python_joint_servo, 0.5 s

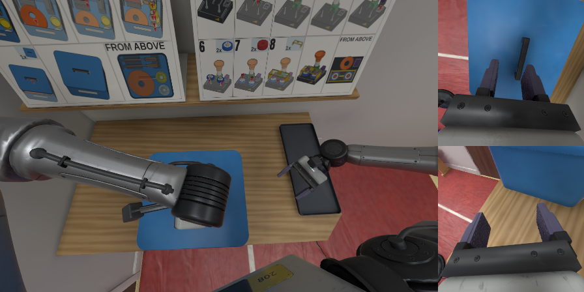R joints 15 90 -61 127 144 -49 65, 220 -281 958, -22 89 -41, 97 23 0, 78. L joints 104 11 -95 136 103 -97 16, 267 47 1114, 11 32 -94, 95 -32 0, 40. Torso joints 392. Base. Head -21 67. Camera 215 -20 1517, 37 -14 -92, -35 -94 0
right.servo_j([0.270, 1.566, -1.061, 2.225, 2.515, -0.859, 1.136])
right.gripper.move(0.078)
left.servo_j([1.817, 0.186, -1.659, 2.382, 1.798, -1.700, 0.272])
left.gripper.move(0.040)
torso.move(0.392)
base.move(0.000, 0.000, 0.000)
head.move(-0.359, 1.162)

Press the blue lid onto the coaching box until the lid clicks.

right.servo_j([0.270, 1.565, -1.061, 2.224, 2.514, -0.859, 1.136])
left.servo_j([1.835, 0.186, -1.624, 2.404, 1.848, -1.708, 0.295])
